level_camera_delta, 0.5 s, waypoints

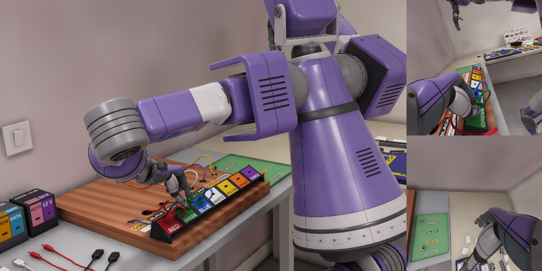R 257 208 1770, 9 88 -47, -21 47 85, 96, tips 15 -12 123, 21 106 124, 4 106 125, -13 107 122. L -68 533 1174, 40 92 6, -35 21 -91, 0, tips 16 -36 124, 16 -58 126, 7 -45 62, -10 -44 56. Base. Camera 645, -1 29 96, 100 5 0

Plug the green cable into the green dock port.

R500500500t500500500 L496506501498496499501t501489496i501511496m500500500r500500500
